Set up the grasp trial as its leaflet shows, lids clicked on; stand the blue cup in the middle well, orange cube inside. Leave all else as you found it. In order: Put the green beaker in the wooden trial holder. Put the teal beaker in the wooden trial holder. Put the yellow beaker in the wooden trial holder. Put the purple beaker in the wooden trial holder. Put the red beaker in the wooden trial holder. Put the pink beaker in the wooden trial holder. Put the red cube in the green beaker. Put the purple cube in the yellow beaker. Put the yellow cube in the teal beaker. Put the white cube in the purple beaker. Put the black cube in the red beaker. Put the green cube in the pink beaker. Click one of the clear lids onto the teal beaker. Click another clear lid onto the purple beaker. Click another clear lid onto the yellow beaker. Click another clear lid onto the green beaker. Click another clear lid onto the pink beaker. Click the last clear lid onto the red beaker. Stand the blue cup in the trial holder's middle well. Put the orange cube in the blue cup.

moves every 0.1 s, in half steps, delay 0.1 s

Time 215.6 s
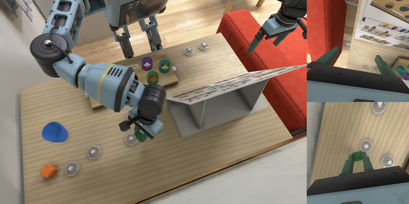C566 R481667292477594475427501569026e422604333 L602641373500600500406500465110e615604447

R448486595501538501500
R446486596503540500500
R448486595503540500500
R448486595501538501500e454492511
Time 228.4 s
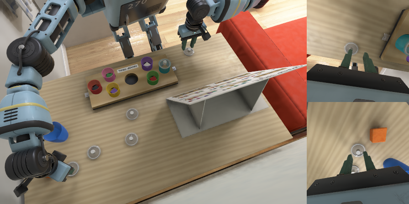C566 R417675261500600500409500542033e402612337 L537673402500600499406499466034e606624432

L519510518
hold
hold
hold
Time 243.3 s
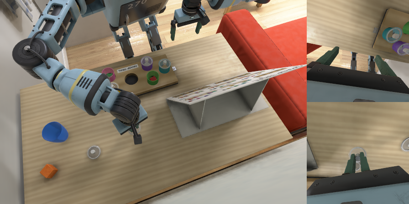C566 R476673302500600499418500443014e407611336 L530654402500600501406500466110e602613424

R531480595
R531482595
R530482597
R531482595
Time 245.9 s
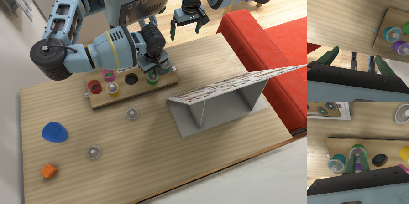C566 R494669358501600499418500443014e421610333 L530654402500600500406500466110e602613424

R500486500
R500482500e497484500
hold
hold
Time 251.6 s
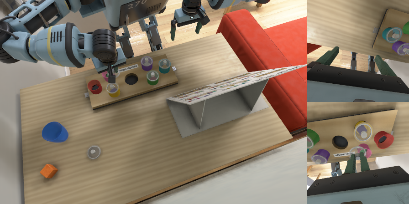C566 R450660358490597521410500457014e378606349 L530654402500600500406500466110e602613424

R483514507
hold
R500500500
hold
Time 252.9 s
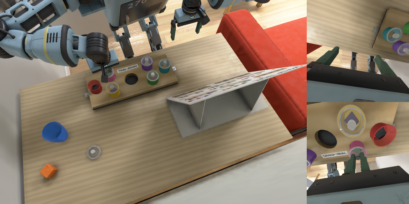C566 R443669363489597522409499458015e372609354 L530654402500600500406500466110e602613424

R497530503
R497526503
R499506501
R499486499
R499482499
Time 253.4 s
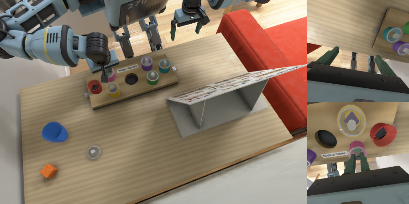C566 R443668363489597522409500458014e372610354 L530655402500600501406500466110e602613424

hold
hold
hold
R500510500
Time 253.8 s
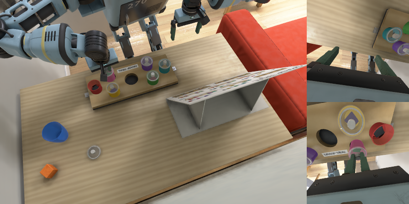C566 R443666363489597522409500458014e372609354 L530654402500600500406500466110e602613424

R500518500500500500515
R500514500
hold
hold
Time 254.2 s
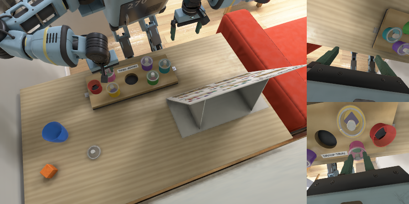C566 R443669363489597522409500458029e372610354 L530654402500600500406500466110e602613424

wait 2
R500480500500502500500
R501460492499502499500
R497458457496506498500
R494470420495510497504
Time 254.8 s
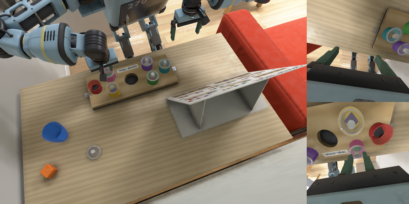C566 R443664362490597521409500459029e371609354 L530654402500600501406500466110e602613424

R492488400493512495500
R489506395492512497500e501494499
R491516393490512498500
R491520393490512498500
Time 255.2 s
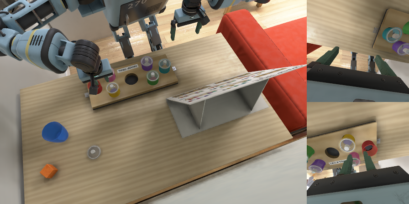C566 R441661343494598518406501466033e370607355 L530654402500600500406500466110e602613424

R490524392490512498500
R490526392490512498500
R491526393490512498500
R492524395490512498500e528500478
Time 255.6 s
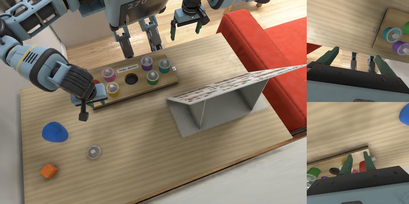C566 R439666316497599511403500476033e375609351 L530654402500600500406500466110e602613424

R491524393490512498500
R491524390489512499500
R491524393489512499500
R491524399492512499500
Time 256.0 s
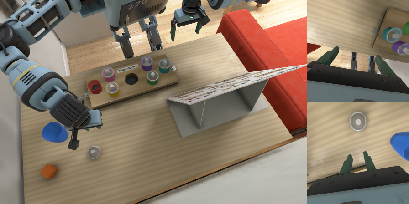C566 R437671296499600506401500484033e382609346 L530654402500600500406500466110e602613424

R492520419492508499500
R495514443493506501500
R499506469
hold
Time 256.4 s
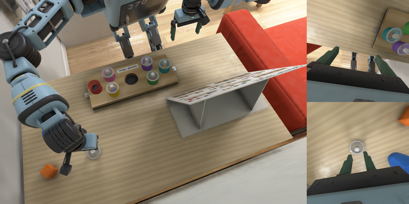C566 R435675279500600501400500491033e391611341 L530654402500600500406500466110e602613424

hold
hold
R500518500499500499500
R503536500
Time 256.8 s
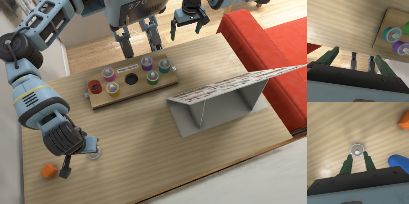C566 R435675277500600500400500491033e392612341 L530654402500600500406500466110e602613424

R503542500
R503538500500500500466
R500524500
R500510500
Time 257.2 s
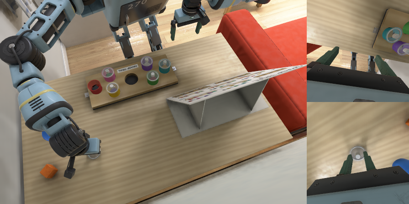C566 R435683277500600500400500492032e393615341 L530654402500600501406500466110e602613424

hold
hold
R500498500
R501492501
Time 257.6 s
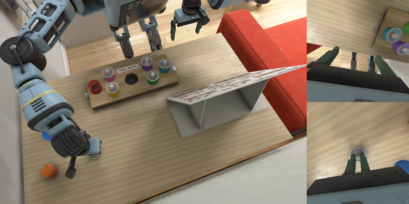C566 R435684277500600500400500491014e393615341 L530654402500600500406500466110e602613424

R498478507500496500500
R497464518500492500500
R496456544500488500500
R496456571500484500500e444474528
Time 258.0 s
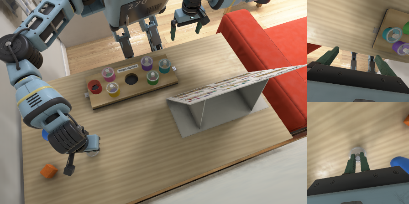C566 R435678280500600500401500487014e390613342 L530654402500600501406500466110e602613424

R492462587500480500500
R491470596503480500500
R491476599503480500500
R493480600503478500500
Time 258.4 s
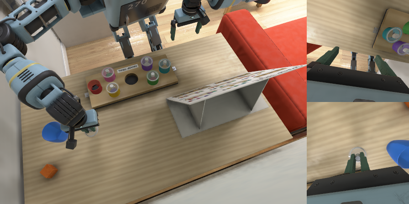C566 R434670299500600499404500473014e377609350 L530654402500600501406500466110e602613424

R493484600501478499500
R493484600501480499500
R491484601503480500500
R493484600501480501500
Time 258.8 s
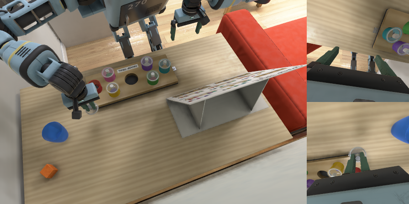C566 R432667321501600499409500458014e366609359 L530654402500600501406500466110e602613424

R493486597501480501500
R492486593503480500500
R493490576503484500500
R495492552501490499500
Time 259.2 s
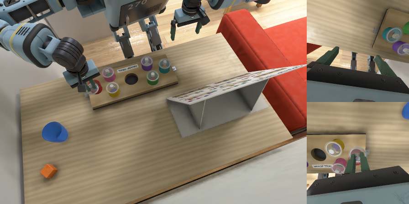C566 R430663343500600499417500445014e358608370 L530654402500600500406500466110e602613424

R498496525
R499500508501498501500
hold
hold
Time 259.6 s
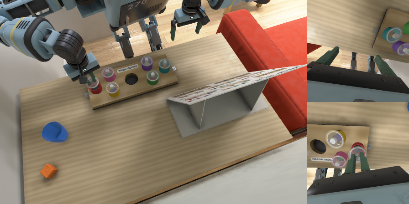C566 R430663346500600500418500443014e357608371 L530654402500600501406500466110e602613424

R499514501
R499528501
R499530501
R500524500
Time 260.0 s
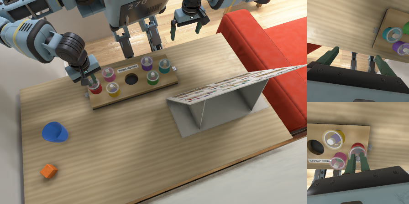C566 R430667346500600500418500443014e357608371 L530654402500600500406500466110e602613424

R500522500
R500522500
R500528500
R500532500
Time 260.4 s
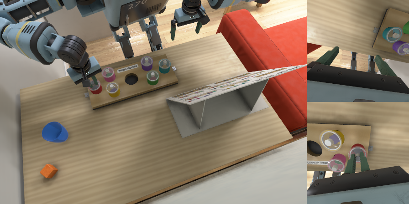C566 R430669346500600499418500443015e357609371 L530654402500600500406500466110e602613424

hold
R500528500
R499508501
R499488501501500499500
R500484500
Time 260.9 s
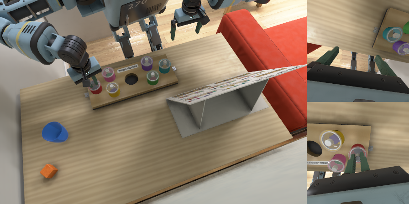C566 R430669346500600499418500443014e357609371 L530654402500600500406500466110e602613424

hold
hold
hold
hold
hold
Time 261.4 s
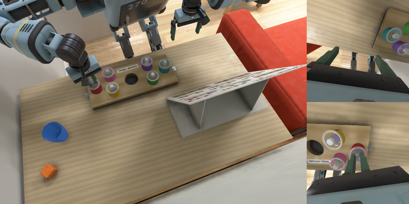C566 R430667346500600500418500443014e357608372 L530654402500600500406500466110e602613424

R500510500
R500518500500500500515
R500514500
hold
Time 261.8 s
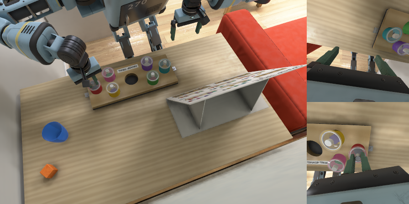C566 R430669346500600500418500443025e357609371 L530654402500600500406500466110e602613424

hold
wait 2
R497484497
R494466490500502500500
R477466462500512500500
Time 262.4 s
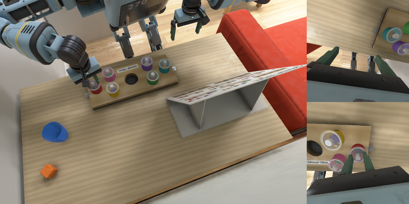C566 R430667346500600500418500443029e357608372 L530654402500600501406500466110e602613424

R460474431500520500517
R450484413500524500500
R447492410501526501530
R447496410501526501500
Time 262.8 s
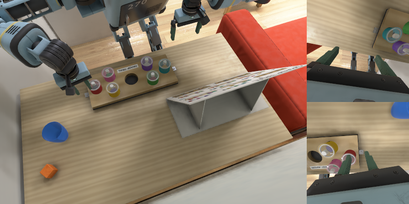C566 R423662333501600500411500453046e356608373 L530654402500600500406500466110e602613424

R449496409499526501519
R447498410499526501500
R447500410499526501518
R449498409499524501500e519498470
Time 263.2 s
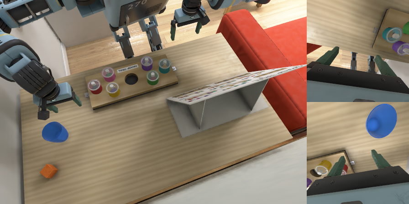C566 R411661314500600501404500472079e358608370 L530654402500600500406500466110e602613424

R451498415499522501500e522496467
R462498432499518501500e520496471
R475500453499514501500e515498478
R487500474e509498489
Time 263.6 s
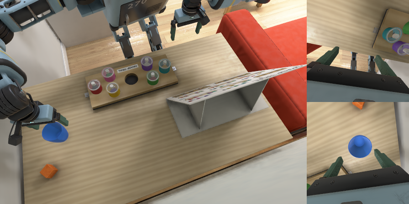C566 R401661297500600501401500488095e362607364 L530654402500600501406500466110e602613424

hold
hold
hold
R501514501
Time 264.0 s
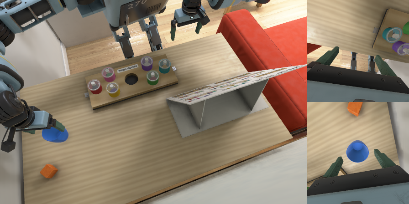C566 R399660293500600500400500491095e364607362 L530654402500600500406500466110e602613424

R501528501
R501536501
R501538501
R501536501
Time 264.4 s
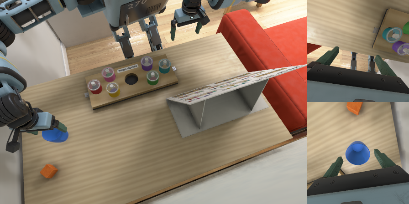C566 R399665293500600500400500491095e364608362 L530654402500600500406500466110e602613424

R500528500499500499460
R500518500500500500460
R500508500500502500460
R500502500500500500460
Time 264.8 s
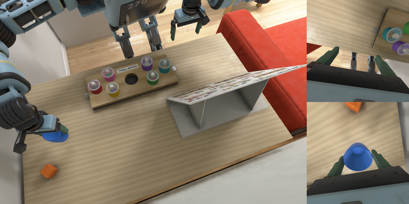C566 R399672294500600500400500491074e364609362 L530654402500600500406500466110e602613424

R500502500500500500490
R500500500500500500490
R500494500500500500490
R503478503500498500500
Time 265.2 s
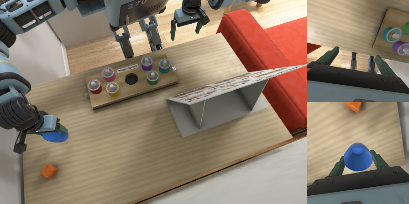C566 R399671294500600500400500491074e364609362 L530654402500600501406500466110e602613424

R508458509500496500500
R525442526500492500500
R544436544500488500500
R560444556500486500500
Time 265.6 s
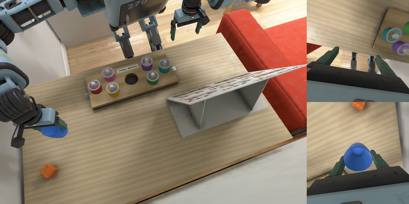C566 R403662297500600499401500487074e363608363 L530654402500600501406500466110e602613424

R570458567501486499500
R574470571503486500500
R574478571503484500500
R575482573501484499500
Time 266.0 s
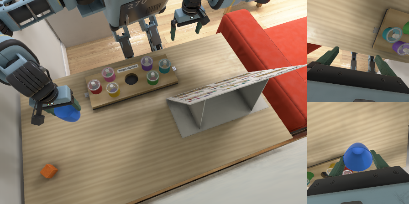C566 R418653312500600499403500476074e362607365 L530654402500600501406500466110e602613424

R575484573501486499500
R576484574500486500500e520488477 Le500498500
R576486574500486500500
R575484573501486499500
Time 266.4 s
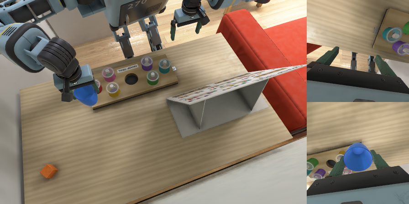C566 R436649329500600499407499465074e366605360 L530654402500600501406500466110e602613424

R575486573503486500500
R575488573501486499500
R576490574501486499500e557484452
R576500574501486499500e567482452
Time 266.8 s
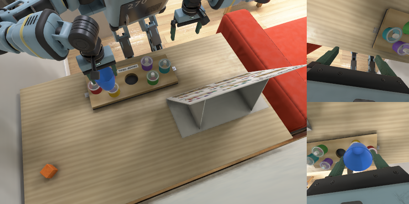C566 R451647343500600500410500456074e373603353 L530654402500600501406500466110e602613424

R575512570500486500500
R566536562500486500500
R552556550501486499500
R531558532501488499500
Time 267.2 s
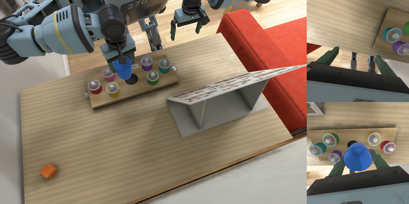C566 R466652358499600499415499447074e389602343 L530654402500600501406500466110e602613424

R512548513501492499500
R503526503
R500508500
hold
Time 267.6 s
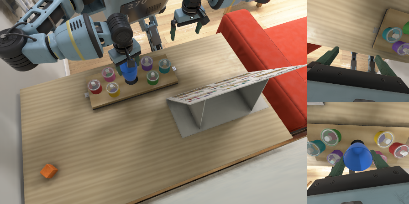C566 R469660361500600500418500443074e394606340 L530654402500600500406500466110e602613424

R500500500
R500502500
R501514501
R503528503
R501540501e501512499
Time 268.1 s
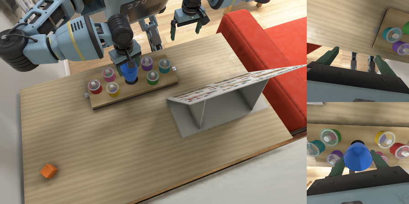C566 R469662361500600500418500443074e394607340 L530654402500600500406500466110e602613424

R500542500
R500530500
R500516500500500500516
R500506500
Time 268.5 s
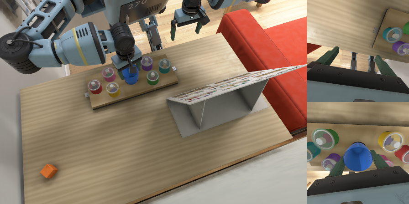C566 R469670361500600500418500443076e395610340 L530654402500600500406500466110e602613424

hold
hold
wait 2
R500476500
R496454496
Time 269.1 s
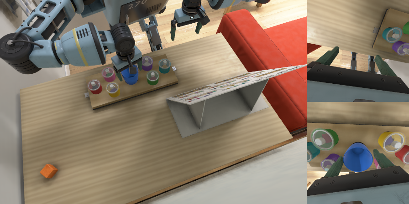C566 R469670361500600501418500443090e395610340 L530654402500600500406500466110e602613424

R480444472497510500500
R462448442496522498483
R447468422496528498500
R439492413496530498467
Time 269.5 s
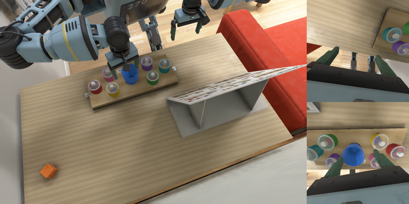C566 R464658353501600498412500452082e384606345 L530654402500600500406500466110e602613424

R438506408496530498500e441500542
R438510408496530498500
R438512408494530500500
R438516408494530500500
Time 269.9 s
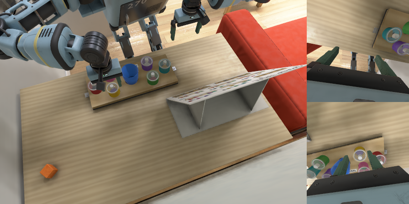C566 R450659333502600495404500473056e372607354 L530654402500600500406500466110e602613424

R438514408494530500500
R436514407494530500500
R436514407494530500500
R438514408496530501500
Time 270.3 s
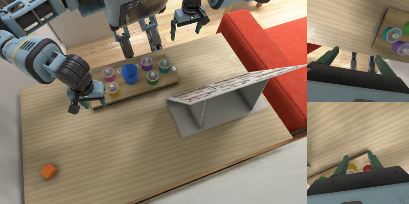C566 R438662315501600492400500492056e369608357 L530654402500600500406500466110e602613424

R438514408494530502500
R438516408493530501500
R438514408494530500500e515498484
R438514408496530501500e521496481
